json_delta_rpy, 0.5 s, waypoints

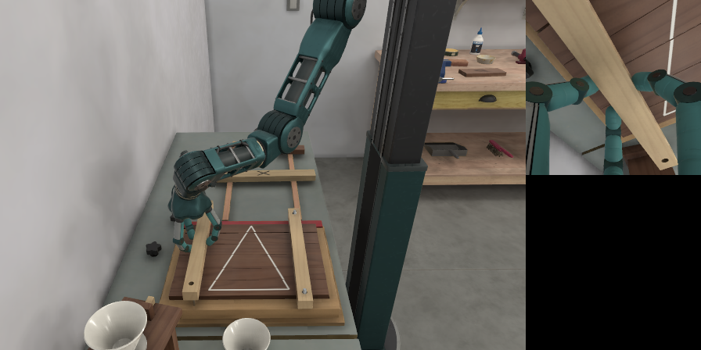R 440 287 106, -4 0 -100, -49 87 2, 37, tips 0 -25 150, 26 15 152, -22 12 151. Base. Camera 293 1033 739, -2 -86 -52, -100 3 -1

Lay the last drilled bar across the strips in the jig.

{"arm": {"position": {"x": 0.0, "y": -0.1, "z": -11.8}, "grip": 0.15, "thumb": {"thumb_x": 0.0, "thumb_y": 8.1, "thumb_z": -3.2}, "index": {"index_x": -19.0, "index_y": -10.0, "index_z": -9.0}, "middle": {"middle_x": 14.0, "middle_y": -6.0, "middle_z": -6.0}}, "base": {"forward": -0.2, "left": 0.0, "turn_left": 0.0}}
